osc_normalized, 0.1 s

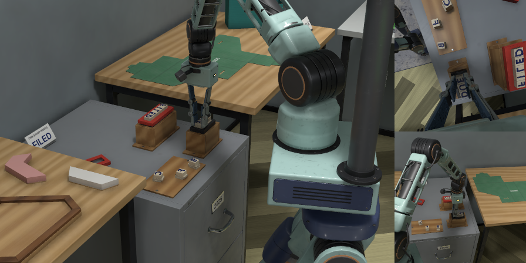R 348 -435 816, 0 0 -100, 96 -29 0, 21. Base. Camera 40 1317 1694, 16 -87 -46, -98 -18 0

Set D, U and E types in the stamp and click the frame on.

[0.002, -0.001, 0.000, 0.000, 0.000, 0.000, 0.76, 0.000, 0.000, 0.000]
